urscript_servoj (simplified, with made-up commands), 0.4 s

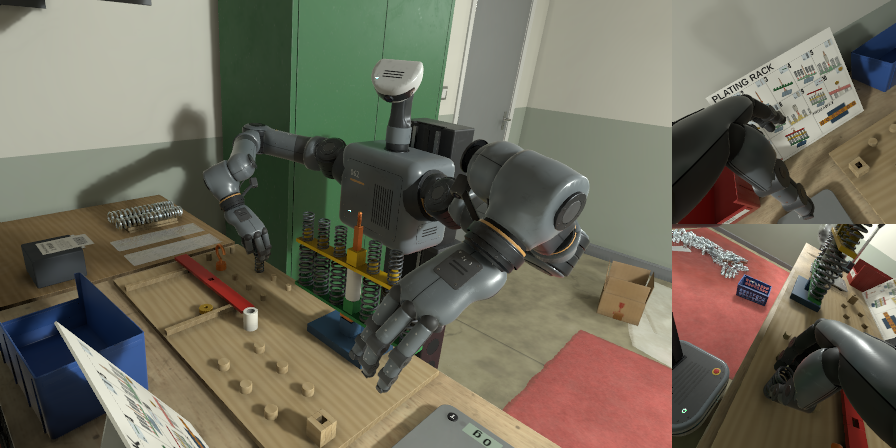R joints 54 85 -50 132 123 -63 -34, 390 -127 964, -20 0 -98, -1 100 1, 18, tips 17 29 124, 25 63 125, 6 64 125, -13 42 57. L joints 36 88 -1 78 98 -85 6, 560 532 1173, 0 -26 -97, -100 1 0, 96, tips 17 13 122, 29 -106 123, 6 -107 125, -18 -107 121. Torso joints 619. Camera 898 808 1486, -59 -72 -38, -79 61 6
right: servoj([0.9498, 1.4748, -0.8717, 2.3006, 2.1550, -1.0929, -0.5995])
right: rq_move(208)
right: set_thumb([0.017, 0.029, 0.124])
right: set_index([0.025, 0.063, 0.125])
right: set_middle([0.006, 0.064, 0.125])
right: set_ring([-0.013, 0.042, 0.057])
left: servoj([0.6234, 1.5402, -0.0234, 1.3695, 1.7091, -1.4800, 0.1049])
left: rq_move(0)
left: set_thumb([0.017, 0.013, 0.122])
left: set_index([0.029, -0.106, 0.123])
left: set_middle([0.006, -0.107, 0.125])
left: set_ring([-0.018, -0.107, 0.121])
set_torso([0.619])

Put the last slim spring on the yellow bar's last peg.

right: servoj([0.7458, 1.3823, -0.6132, 2.3012, 2.0760, -1.2176, -0.5193])
right: rq_move(247)
right: set_thumb([0.018, 0.046, 0.119])
right: set_index([0.024, 0.053, 0.122])
right: set_middle([0.006, 0.056, 0.122])
right: set_ring([-0.013, 0.042, 0.056])
left: servoj([0.6276, 1.5489, -0.0331, 1.3670, 1.7186, -1.4753, 0.1031])
set_torso([0.617])
